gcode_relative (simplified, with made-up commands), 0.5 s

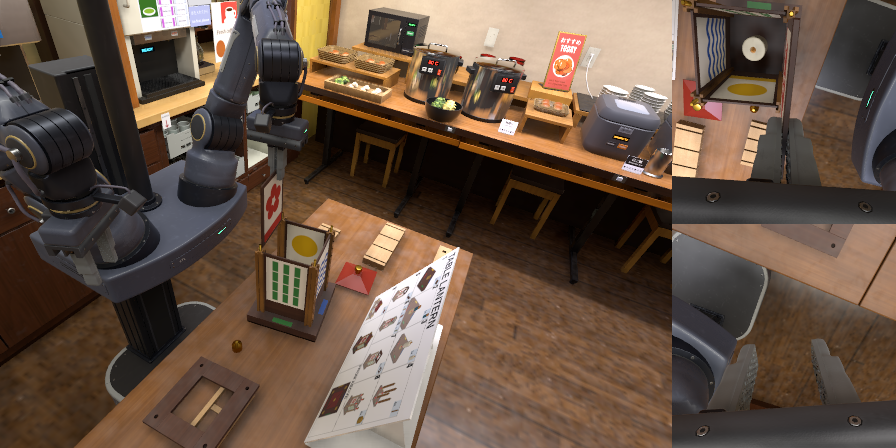R 240 -282 312, 0 0 -100, 45 -89 -1, 42. L 358 51 377, 0 0 -100, -98 -20 0, 4. Base. Camera 733 -510 772, -30 74 -61, 89 45 11

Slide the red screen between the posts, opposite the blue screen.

T2 G91 G1 X-0.8 Y0.5 Z-33.2 A0.0 B0.0 C0.0 S5.9
